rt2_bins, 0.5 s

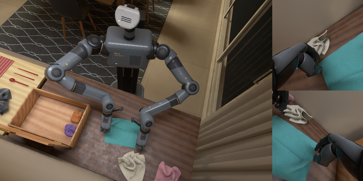R 529 -97 880, -6 1 -100, 99 -16 -6, 15, tips 17 34 122, 25 64 124, 6 65 124, -14 68 121. L 616 121 881, -7 1 -100, -99 11 7, 25, tips 17 -27 123, 26 -69 124, 6 -70 124, -15 -70 121. Base. Camera 836 21 2074, -45 4 -89, -5 100 8

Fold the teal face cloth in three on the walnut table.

0 117 129 102 125 117 137 191 127 123 130 128 130 129 128 130 129 128 128 128 142 128 114 127 116 128 176 128 128 128 128 128 128 128 128 128 128 128 128 128 128 128
